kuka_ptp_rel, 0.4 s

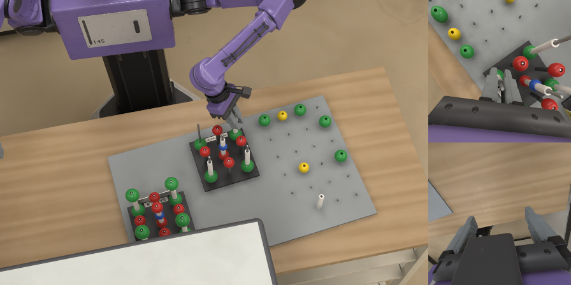R joints 155 -3 -23 77 42 -98 8, 528 -363 1089, 0 0 -100, 0 -100 0, 94. L joints 143 65 43 131 49 107 79, 434 317 918, 25 35 -91, 82 -58 0, 13. Torso joints 649. Base. Camera 1349 203 2542, -47 2 -88, 12 99 -4

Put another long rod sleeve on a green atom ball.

R: PTP_REL {A1 -0.10, A2 -0.01, A3 0.03, A4 -0.13, A5 0.03, A6 -0.06, A7 0.09}
L: PTP_REL {A1 -0.09, A2 -0.01, A3 -0.03, A4 -0.06, A5 -0.02, A6 -0.13, A7 0.03}
L: GRIP(27.9)
